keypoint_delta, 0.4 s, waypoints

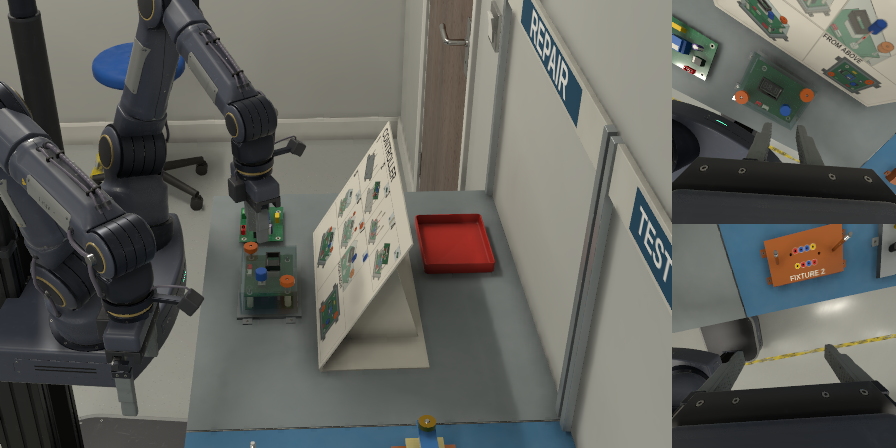R -272 936 1020, 0 100 0, -7 0 -100, 110. L -140 984 1461, 0 100 0, 47 0 -88, 33. Base. Camera 2002, 0 55 83, 100 0 0

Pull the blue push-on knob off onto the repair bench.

R502501499 L503592498499500501499500501 B500500500
